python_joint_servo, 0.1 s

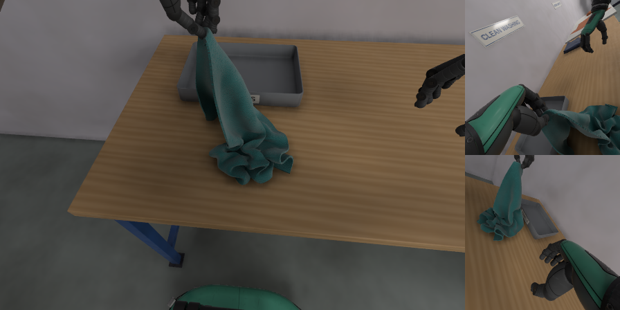R joints 91 99 -70 128 102 -57 -6, 428 -296 203, 7 4 -100, 81 57 8, 51, tips 14 14 125, 21 80 126, 4 81 125, -13 81 122, -28 83 109. L joints 65 43 -30 115 77 -75 1, 517 88 277, 20 -25 -95, -58 75 -32, 2, tips 16 -41 122, 21 -58 125, 4 -57 124, -12 -52 121, -27 -55 109. Torso joints 210. Base. Head 5 45. Camera 150 7 448, 58 6 -81, 9 -100 -1
right.servo_j([1.584, 1.723, -1.220, 2.233, 1.781, -0.987, -0.106])
right.gripper.move(0.051)
right.move_thumb(0.014, 0.014, 0.125)
right.move_index(0.021, 0.080, 0.126)
right.move_middle(0.004, 0.081, 0.125)
right.move_ring(-0.013, 0.081, 0.122)
right.move_little(-0.028, 0.083, 0.109)
left.servo_j([1.134, 0.755, -0.515, 2.001, 1.336, -1.306, 0.021])
left.gripper.move(0.002)
left.move_thumb(0.016, -0.041, 0.122)
left.move_index(0.021, -0.058, 0.125)
left.move_middle(0.004, -0.057, 0.124)
left.move_ring(-0.012, -0.052, 0.121)
left.move_little(-0.027, -0.055, 0.109)
torso.move(0.210)
base.move(0.000, 0.000, 0.000)
head.move(0.088, 0.787)

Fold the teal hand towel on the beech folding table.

right.gripper.move(0.052)
right.move_thumb(0.015, 0.014, 0.125)
right.move_little(-0.027, 0.083, 0.109)
left.servo_j([1.224, 0.722, -0.517, 1.984, 1.351, -1.318, 0.068])
left.gripper.move(0.000)
left.move_thumb(0.017, -0.049, 0.119)
left.move_index(0.020, -0.051, 0.123)
left.move_middle(0.004, -0.054, 0.123)
left.move_little(-0.027, -0.054, 0.109)
head.move(0.089, 0.784)
